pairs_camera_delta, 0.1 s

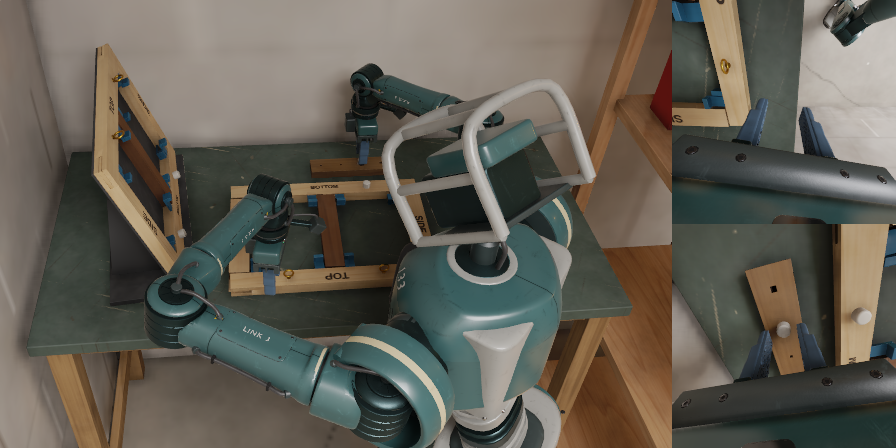R 63 -171 1827, -4 74 67, 12 67 -73, 32. L -121 105 1413, -3 74 67, -10 66 -74, 40. Base. Camera 1149, 4 -74 -67

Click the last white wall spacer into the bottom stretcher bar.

R: position x=+0 y=+2 z=+1 rotation rx=+0.0 ry=-0.1 rz=+0.0 | L: position x=+0 y=+0 z=+0 | base forward=+0 left=+0 turn_left=+0.0
